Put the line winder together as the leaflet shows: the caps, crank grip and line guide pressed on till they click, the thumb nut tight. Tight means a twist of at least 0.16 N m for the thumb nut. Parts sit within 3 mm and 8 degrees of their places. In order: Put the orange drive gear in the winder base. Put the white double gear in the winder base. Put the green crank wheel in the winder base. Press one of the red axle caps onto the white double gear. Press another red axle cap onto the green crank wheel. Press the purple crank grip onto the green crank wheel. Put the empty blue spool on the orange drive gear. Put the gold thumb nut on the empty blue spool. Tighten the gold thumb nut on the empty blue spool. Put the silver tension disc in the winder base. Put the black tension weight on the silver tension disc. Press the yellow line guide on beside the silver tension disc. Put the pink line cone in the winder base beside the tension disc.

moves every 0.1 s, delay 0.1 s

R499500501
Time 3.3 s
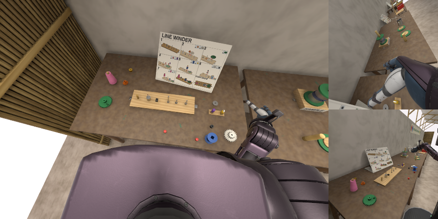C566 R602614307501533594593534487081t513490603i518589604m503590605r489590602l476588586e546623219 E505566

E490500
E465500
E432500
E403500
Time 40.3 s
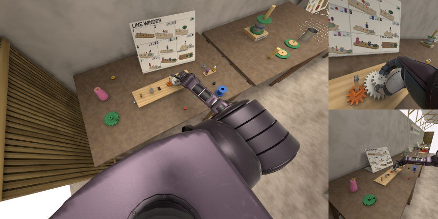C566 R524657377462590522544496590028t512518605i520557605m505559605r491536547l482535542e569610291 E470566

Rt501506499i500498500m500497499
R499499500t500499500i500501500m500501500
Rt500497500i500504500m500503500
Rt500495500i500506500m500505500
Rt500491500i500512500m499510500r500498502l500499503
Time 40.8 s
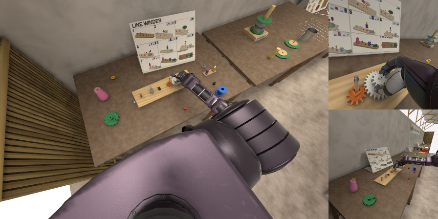C566 R524657377463590522544496590031t512516605i520558605m506561606r491536547l482535542e569610291 E470566

Rt501491500m500507500r500498505
Rt501496500i500506500r500500504l501498505
Rt501500500i500501500r500500503l500499502
R500495499t500502500l501498503
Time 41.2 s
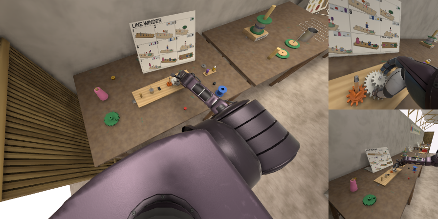C566 R524657377463590522544496590049t513508605i520570605m505569606r491534551l482534546e569610291 E470566

R501487498r500500502
R498476496500499500500r500500502
R491468492501496502500l500500501
R481464487501492503500r500500502
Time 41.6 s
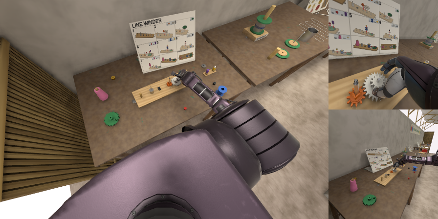C566 R524652377462590522544496590047t513509605i520569605m506569606r491534553l482532548e571609291 E470566

R472462482501489504500l500501501
R464467477501488505500
R457475473501486505500r500499501e501498502
R453485470501485505500e496502502
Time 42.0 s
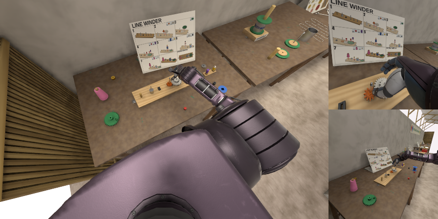C566 R514639370456588518533497594047t513509605i520569605m506569606r491534555l482533549e574607292 E470566

R450490469500484504500
R449495468499483504500
R449497468499482503500
R449499469499482502500
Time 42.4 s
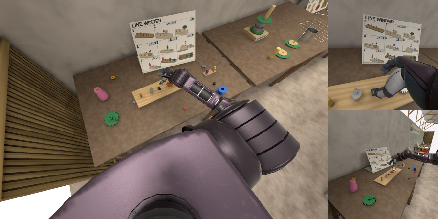C566 R496634359448585509513498599047t513509605i520569605m506569605r491533556l482533550e571609293 E470566

R450499470500482500500
R449501469500482499500
R449502468500482497500e471506511
R448504468500483496500e468505512
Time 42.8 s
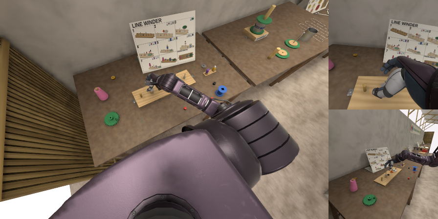C566 R476634346447585496489498599047t513509605i520569605m506569605r491533556l482533550e562612295 E470566

R449505469500483495500e465505511
R449507469501483495500
R449509469501483494500
R450512469502485493500
